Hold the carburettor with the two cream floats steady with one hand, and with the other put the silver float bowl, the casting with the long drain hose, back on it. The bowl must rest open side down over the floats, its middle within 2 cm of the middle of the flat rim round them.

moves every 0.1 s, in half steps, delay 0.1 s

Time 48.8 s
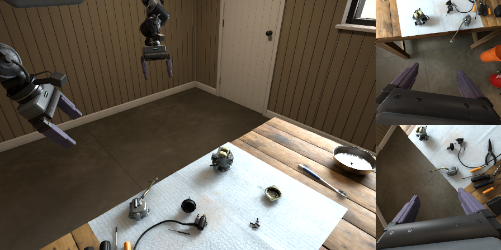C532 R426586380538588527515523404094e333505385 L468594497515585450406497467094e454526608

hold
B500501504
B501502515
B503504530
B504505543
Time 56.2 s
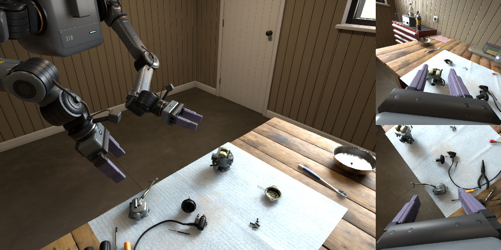C532 R453616376544589510523500403094e350538372 L509619439591526467466500406051e450593537

R500542500e500542500 L500542500e498542501
R500540500e500540500 L500542500e500540500
R500540500e500540500 L500540500e500540500
R500538500e500540500 L500538500e500540500
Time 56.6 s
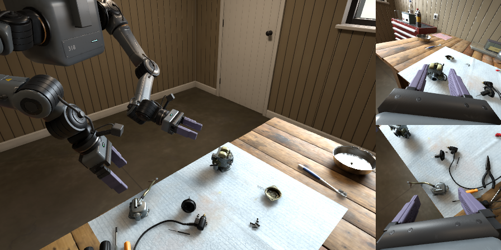C532 R453625376544589510523500403094e350547372 L509629439591526467466500406051e450602537

R500540500e500540500 L500540500e500540500
R500540500e500540500 L500540500e500540500
R500540500e500540500 L500540500e500540500
R500540500e500540500 L500540500e500540500
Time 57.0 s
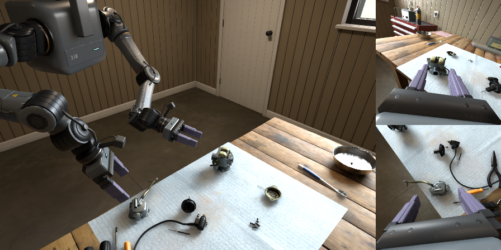C532 R453634376544589510523500403094e350556372 L509637439591526467466500406051e450611537

R500540500e500540500 L500540500e500540500
R500536500e500540500 L500536500e503540501
R500530500e498538501 L500530500e504538501
R500522500e498530501 L500522500e504530501
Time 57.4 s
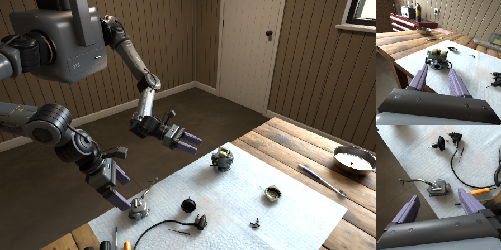C532 R453643376544589510523500403094e350565372 L509646439591526467466500406051e450620537

R500514500e500518500 L500514500e502518499
R500508500 L502508499
hold
hold
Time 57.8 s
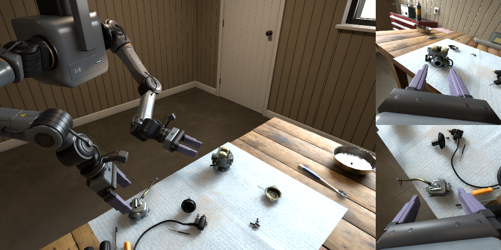C532 R453644376544589510523500403094e350567372 L509647439591526467466500406051e450622537

hold
R507518502 L517508494
R514534504 L536512488
R516536505 L546512485
R516532503 L542512486
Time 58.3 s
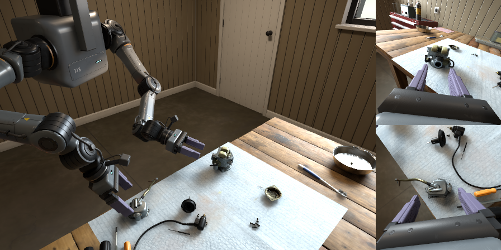C532 R455649377544589510523500403094e353569372 L515649437591526468466500406051e450621535

R514530504 L532512487500502500500
R514530504 L527508491
R512530504 L523506492
R511526503 L521506493
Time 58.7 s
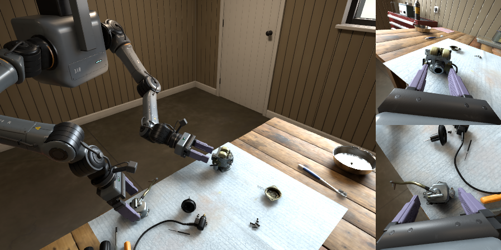C532 R458656378544589510523500403094e357572373 L522651435591526467466500406051e450619533

R507514502 L511506494
hold
hold
R500500500500500500460 L500500500500500500460
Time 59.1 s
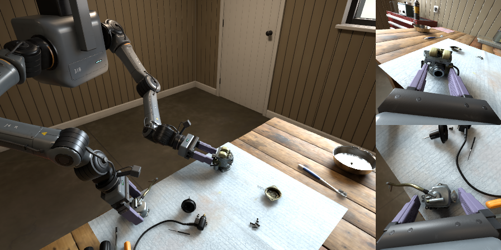C532 R459658378544589510523500403094e358573373 L524652434591526467466500406051e450619532

R502500499500500500460 L500500500500500500460
R502500499500500500460 L500500500500500500460
L500500500500500500460
R500500500500500500460 L500500500500500500469
R500500500500500500490
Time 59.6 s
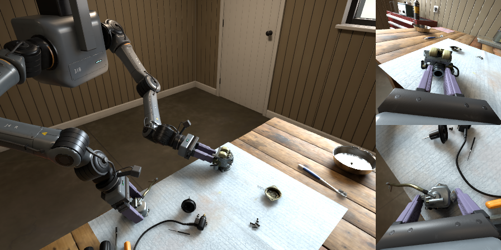C532 R460658378544589510523500403082e358573373 L524652434591526467466500406029e450619532

R500500500500500500490
R500500500500500500490
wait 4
R500476500
R500450500
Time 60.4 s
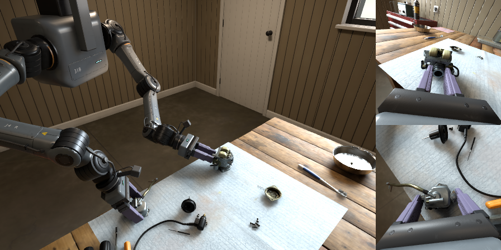C532 R459658378544589510523500403082e358572373 L524652434591526467466500406029e450619532

R504428501500506500500
R509416503500512500500
R513406506500516500500
R518400509500520500500
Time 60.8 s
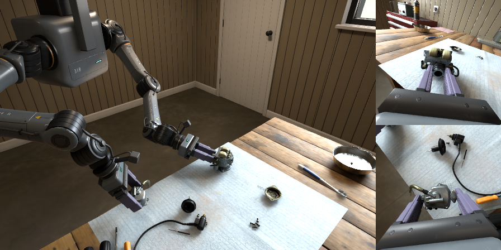C532 R461641379545589507516500401082e357568372 L524652434591526467466500406029e450619532

R530400509500522500500
R546408512500522500500
R565422516500524500500e577480504
R580438518500526500500e592476510
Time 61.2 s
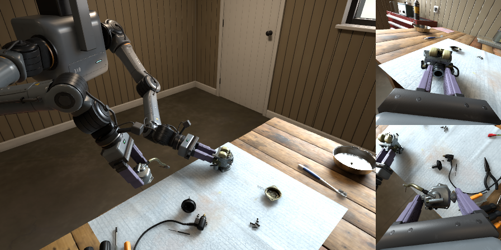C532 R469620381546589500500500400082e367563372 L524652434591526467466500406029e450619532

R591452520500524500500e601464519 Le501500502
R594460523500522500500e602450527
R595468532500520500500e598450535
R591476539500516500500e592460541
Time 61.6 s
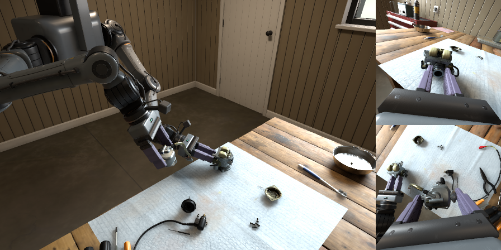C532 R491609387544589491480500402082e390554378 L524652434591526467466500406029e450619532

R589484551e592472547
R585492560
R583496565
R579500566
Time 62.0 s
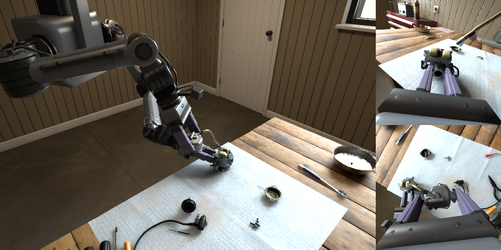C532 R508607398544589490477500403082e410550390 L524652434591526467466500406029e450619532

R580500568
R578504569
R570518572
R558536573
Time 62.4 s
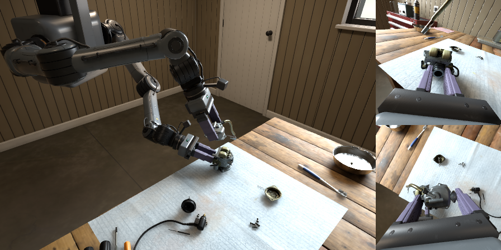C532 R527609415544589490477500403082e426549407 L524652434591526467466500406029e450619532

R537560568
R519578557
R509586541
R505582528499500498500
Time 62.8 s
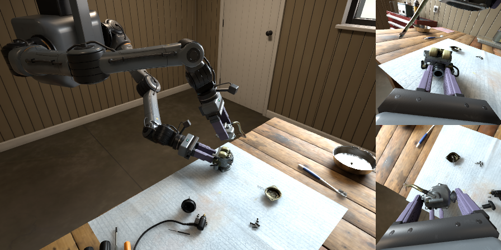C532 R533622427544589489477500403082e432557416 L524652434591526467466500406029e450619532

R503568514
R503548508
R501526502
R500510500
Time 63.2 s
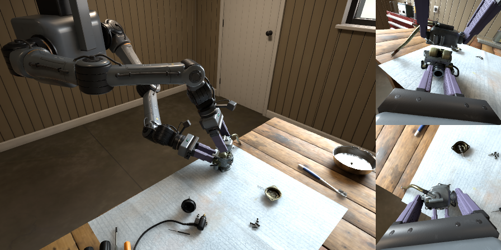C532 R533636430544589489476500403082e433564417 L524652434591526467466500406029e450619532

hold
hold
hold
R499502498
R501506496
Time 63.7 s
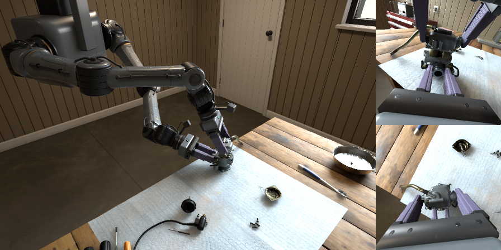C532 R533637430544589489476500403082e433564417 L524652434591526467466500406029e450619532

R501510496
R502510499
R501510502500502500500
R500510500
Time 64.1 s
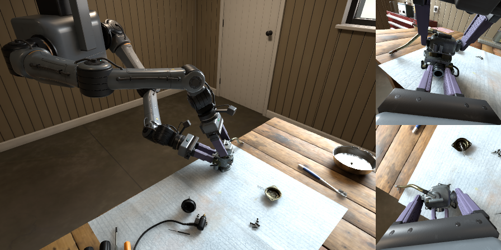C532 R534639430544589489476500403082e433565417 L524652434591526467466500406029e450619532

R500510500
R500510500
R500512500
R500512500
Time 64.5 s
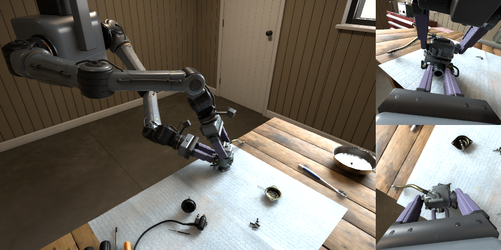C532 R534642430544589489476500403082e433567418 L524652434591526467466500406029e450619532

R500510500
R500508500
R500508500
R500500500
